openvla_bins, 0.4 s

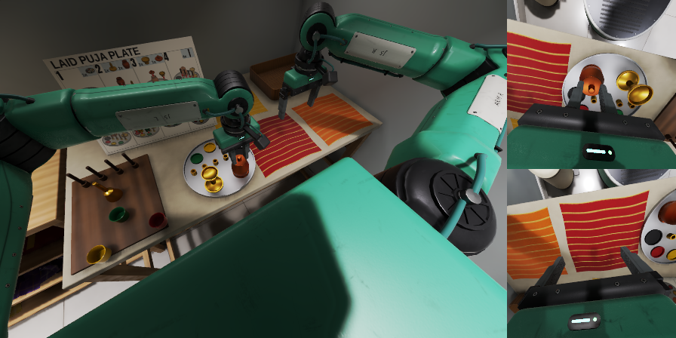R 139 -196 544, 0 54 84, -85 44 -29, 110. L -42 -36 515, 0 54 84, -85 43 -28, 30. Base. Head -32 57. Camera 1259, 0 -54 -84

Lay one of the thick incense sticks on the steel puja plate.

128 128 128 128 128 128 255 117 111 108 128 128 128 70 128 128 128 128 128
